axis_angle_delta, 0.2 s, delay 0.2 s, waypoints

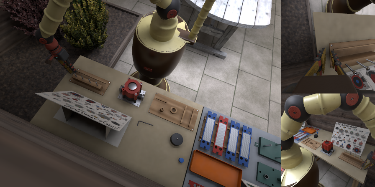R 439 -451 826, 0 26 -97, 0 97 26, 17. Base. Camera 827 124 1756, -41 -9 -91, -39 92 8

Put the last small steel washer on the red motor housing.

position: 0.6 -0.1 -0.2; rotation: -0.91 -0.32 -0.28 0.1; gripper: 1.7
base: 0.0 0.0 0.0
